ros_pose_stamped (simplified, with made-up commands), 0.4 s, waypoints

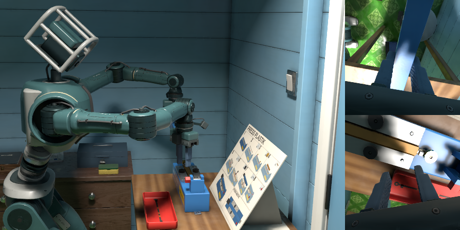R 494 -127 943, 2 0 -100, 51 -86 1, 38. L 521 313 974, 0 0 -100, 100 -1 0, 25. Base. Camera 230 -1763 1477, 13 97 -21, 99 -13 2
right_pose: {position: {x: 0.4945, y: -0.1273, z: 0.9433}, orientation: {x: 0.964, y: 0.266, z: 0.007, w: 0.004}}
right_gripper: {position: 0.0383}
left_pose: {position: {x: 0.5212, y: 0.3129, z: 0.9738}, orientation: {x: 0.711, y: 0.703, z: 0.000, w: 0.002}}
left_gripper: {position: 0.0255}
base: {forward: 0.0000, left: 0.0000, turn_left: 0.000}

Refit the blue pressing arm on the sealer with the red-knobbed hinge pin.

right_pose: {position: {x: 0.4924, y: -0.1591, z: 0.9509}, orientation: {x: 0.748, y: 0.663, z: 0.006, w: 0.006}}
left_pose: {position: {x: 0.5225, y: 0.2112, z: 0.9762}, orientation: {x: 0.711, y: 0.703, z: -0.003, w: 0.004}}
left_gripper: {position: 0.0001}
base: {forward: -0.0002, left: 0.0000, turn_left: 0.000}
